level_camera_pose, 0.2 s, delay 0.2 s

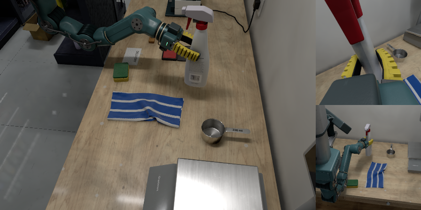R 127 524 653, 87 28 -40, -42 0 -91, 44. Base. Camera 747, -3 78 63, 100 4 0
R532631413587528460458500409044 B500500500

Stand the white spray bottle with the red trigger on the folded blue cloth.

R509630405582527450448500415034
